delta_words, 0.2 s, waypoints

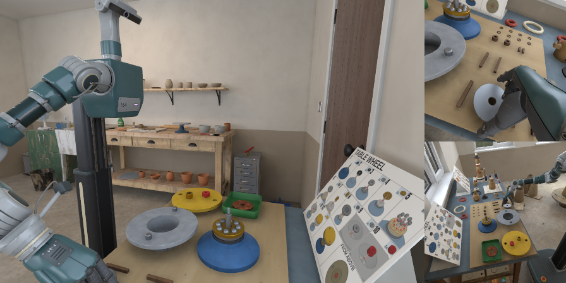R -243 364 386, 10 93 36, 95 2 -32, 71, tips 15 -12 123, 15 104 124, 7 43 74, -10 40 66, -22 39 60. Base. Camera 400, 0 17 99, 100 -1 0

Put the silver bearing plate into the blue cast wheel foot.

R down 4 tipaway 0 close 2t500504501i500499500m500500499r500500500l500500500 B500500500
